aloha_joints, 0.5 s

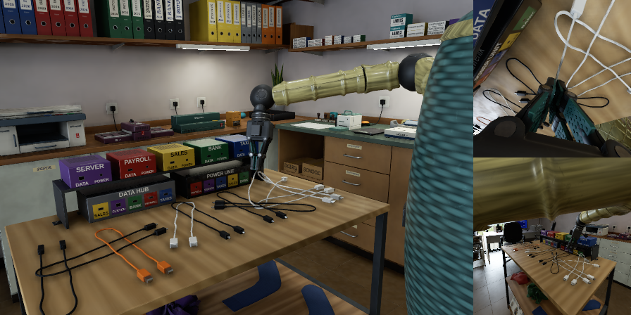R joints 117 66 57 97 118 77 -79, 715 -434 102, -7 31 -95, -98 -21 0, 3. Torso joints 608. Base. Camera 132 565 398, 54 -81 -23, -84 -55 -2
[2.036, 1.159, 0.996, 1.693, 2.055, 1.337, -1.374, 0.02, 0.608, 0.000, 0.000, 0.000]

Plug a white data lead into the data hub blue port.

[2.084, 1.159, 1.041, 1.685, 2.172, 1.399, -1.364, 0.00, 0.608, 0.000, 0.000, 0.000]
